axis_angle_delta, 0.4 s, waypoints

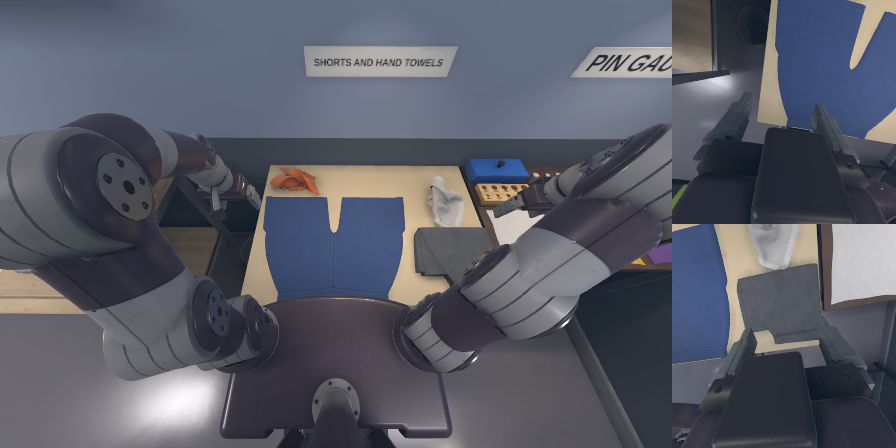R 362 -496 1116, 26 0 -97, 0 -100 0, 86. L 386 264 1124, 23 1 -97, 0 -100 -1, 86. Base. Head 0 58. Camera 10 -1 1622, 53 0 -85, 0 -100 0

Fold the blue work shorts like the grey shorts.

right position: 6.2 5.4 -3.4; rotation: 0.14 -0.99 -0.04 2.7; gripper: 8.0
left position: 5.2 -8.6 -3.6; rotation: -0.15 -0.98 -0.11 3.4; gripper: 8.0
